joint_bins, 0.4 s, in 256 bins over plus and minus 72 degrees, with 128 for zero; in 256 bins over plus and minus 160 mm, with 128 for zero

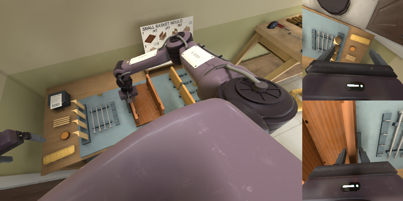R joints 74 27 -109 75 -61 -7 153, 497 -149 124, -1 1 -100, 26 97 1, 40. L joints -44 126 27 112 -60 15 137, 438 333 334, 0 0 -100, 0 100 0, 110. Torso joints 930. Base. Head -36 61. Camera 109 -37 822, 38 -29 -88, -59 -80 0

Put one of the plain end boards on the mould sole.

129 129 129 130 127 128 129 92 128 128 128 128 128 128 128 255 128 128 128 128 128 128
